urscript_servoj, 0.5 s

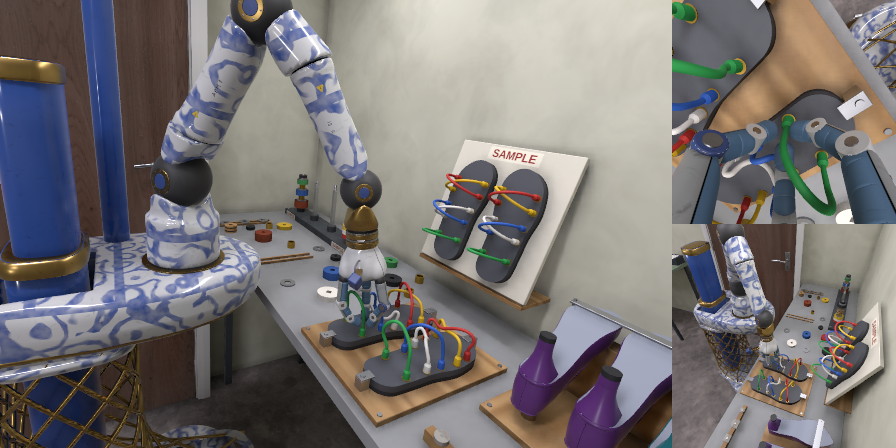R joints 55 24 15 129 -19 21 -133, 345 -263 71, 10 -10 -99, -31 94 -13, 12, tips 0 -15 146, 13 7 146, -11 7 146. Torso joints 535. Base. Camera -50 -770 451, 50 82 -29, 86 -50 9
servoj([0.9657, 0.4245, 0.2569, 2.2433, -0.3328, 0.3619, -2.3221])
rq_move(233)
set_thumb([0.000, -0.015, 0.146])
set_index([0.013, 0.007, 0.146])
set_middle([-0.011, 0.007, 0.146])
set_torso([0.535])
set_base([0.000, 0.000, 0.0000])

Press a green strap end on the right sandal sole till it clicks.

servoj([0.9300, 0.1764, 0.3167, 2.1916, -0.0988, 0.7261, -2.0090])
rq_move(200)
set_thumb([0.000, -0.023, 0.146])
set_index([0.020, 0.012, 0.146])
set_middle([-0.021, 0.012, 0.147])
set_torso([0.536])
set_base([0.000, 0.000, 0.0002])
